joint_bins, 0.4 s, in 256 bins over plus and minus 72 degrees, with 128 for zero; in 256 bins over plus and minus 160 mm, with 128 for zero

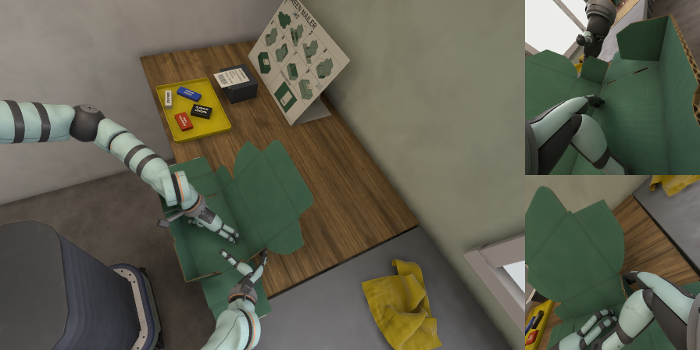R joints 34 31 -23 84 91 -52 81, 572 -87 854, -2 99 -17, 83 -8 -54, 81, tips 12 -26 95, 16 108 92, 3 105 95. L joints 56 30 -59 89 59 -63 39, 520 6 777, 0 0 -100, -71 70 0, 81, tips 13 31 89, 18 -111 89, 4 -114 88. Torso joints 229. Base. Camera 446 -250 1557, 32 42 -85, 90 -41 14

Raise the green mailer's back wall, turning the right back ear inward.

127 129 128 130 128 128 127 255 128 128 128 129 126 129 128 128 128 128 128 128 128 128 128 128 255 128 128 128 128 128 128 128 130 129 128 128 128 128
